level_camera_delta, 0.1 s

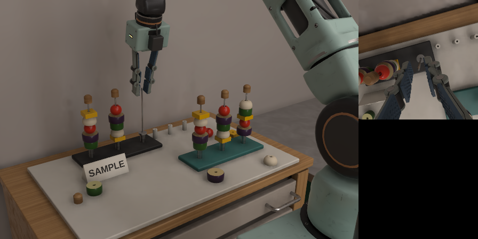R -101 324 1043, -14 97 21, 81 -1 59, 23. Base. Camera 517, 0 37 93, 100 0 0

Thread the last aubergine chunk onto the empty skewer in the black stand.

R513479487499497500532 B500500500
